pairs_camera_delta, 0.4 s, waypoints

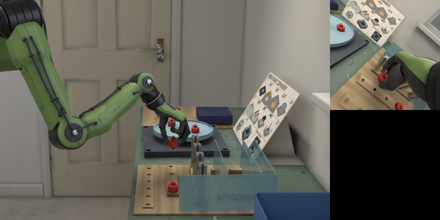R 26 99 1509, -1 96 26, 99 -3 14, 25, tips 15 27 125, 24 67 125, 6 67 125, -10 43 56. Base. Camera 627, 1 -96 -27

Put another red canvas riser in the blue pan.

position x=+3 y=-44 z=+152 rotation rx=+0.4 ry=-25.4 rz=-7.0 grip=-14 thumb thumb_x=+0 thumb_y=+8 thumb_z=-2 index index_x=-1 index_y=-4 index_z=-1 middle middle_x=+0 middle_y=-4 middle_z=-1 ring ring_x=+0 ring_y=+0 ring_z=+0 | base forward=+0 left=+0 turn_left=+0.0
